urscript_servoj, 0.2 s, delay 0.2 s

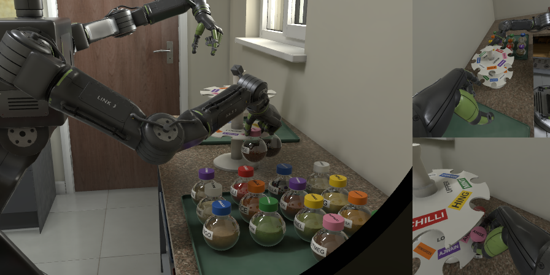R joints 56 11 -43 68 61 -61 26, 610 37 139, -19 54 -82, 95 33 0, 21, tips 15 21 124, 15 69 125, 6 45 63, -10 43 56, -22 42 51. L joints 104 56 -85 53 127 -95 -39, 513 379 340, -26 -22 -94, -64 77 0, 48, tips 15 -4 124, 15 -89 126, 7 -43 74, -10 -40 66, -22 -39 59. Torso joints 447. Base. Camera 264 -1141 489, 16 94 -29, 99 -17 0
servoj([0.9793, 0.1981, -0.7581, 1.1917, 1.0578, -1.0618, 0.4552]) # right
rq_move(198) # right
set_thumb([0.015, 0.021, 0.124]) # right
set_index([0.015, 0.069, 0.125]) # right
set_middle([0.006, 0.045, 0.063]) # right
set_ring([-0.010, 0.043, 0.056]) # right
set_little([-0.022, 0.042, 0.051]) # right
servoj([1.8136, 0.9841, -1.4912, 0.9299, 2.2136, -1.6647, -0.6783]) # left
rq_move(129) # left
set_thumb([0.015, -0.004, 0.124]) # left
set_index([0.015, -0.089, 0.126]) # left
set_middle([0.007, -0.043, 0.074]) # left
set_ring([-0.010, -0.040, 0.066]) # left
set_little([-0.022, -0.039, 0.059]) # left
set_torso([0.447])
set_base([0.000, 0.000, 0.0000])

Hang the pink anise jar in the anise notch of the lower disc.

servoj([1.1020, 0.0505, -0.7465, 0.8537, 1.0972, -0.9961, 0.2942]) # right
rq_move(239) # right
set_thumb([0.017, 0.040, 0.120]) # right
set_index([0.018, 0.050, 0.120]) # right
set_middle([0.006, 0.045, 0.062]) # right
set_ring([-0.011, 0.043, 0.055]) # right
set_little([-0.021, 0.042, 0.051]) # right
servoj([1.8148, 0.9867, -1.4909, 0.9357, 2.2136, -1.6636, -0.6751]) # left
set_thumb([0.016, -0.003, 0.124]) # left
set_index([0.015, -0.090, 0.125]) # left
set_little([-0.021, -0.039, 0.059]) # left
set_base([0.000, 0.000, -0.0002])
